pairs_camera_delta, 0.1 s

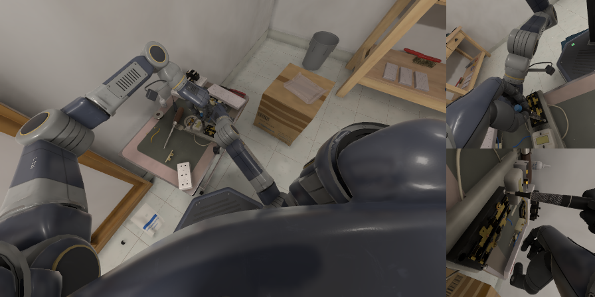R 17 -159 700, 48 -33 81, -80 -54 26, 13, tips 18 27 106, 18 67 108, 7 44 74, -10 40 66, -21 39 59. L -85 -128 587, 5 45 89, -96 -24 17, 5, tips 16 -37 124, 24 -55 125, 6 -58 125, -10 -43 56, -22 -42 51. Camera 1083, 0 -44 -90

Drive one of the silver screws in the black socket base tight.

R: position x=+0 y=+0 z=+0 grip=+1 thumb thumb_x=+0 thumb_y=+0 thumb_z=+0 middle middle_x=+0 middle_y=+0 middle_z=+0 ring ring_x=+0 ring_y=+0 ring_z=+0 little little_x=+0 little_y=+0 little_z=+0 | L: position x=+0 y=-1 z=+0 rotation rx=+0.0 ry=-0.2 rz=+0.1 grip=-5 thumb thumb_x=-2 thumb_y=-15 thumb_z=-6 index index_x=-2 index_y=+7 index_z=-3 middle middle_x=+0 middle_y=+8 middle_z=-3 ring ring_x=+0 ring_y=+1 ring_z=+0 little little_x=+1 little_y=+1 little_z=+1
